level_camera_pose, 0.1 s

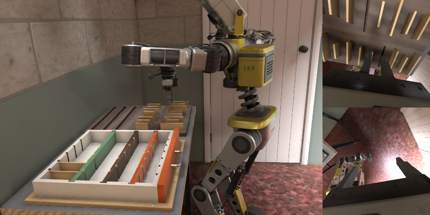R 354 245 1717, 0 100 0, 58 0 82, 110. L 19 378 1306, 0 100 -1, 16 0 99, 26. Base. Camera 455, -2 30 95, 100 6 0
R588561679500600500558500582110 L505594577500600499516500599026 B500500500

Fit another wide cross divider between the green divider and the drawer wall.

L511597588500600500516500599026
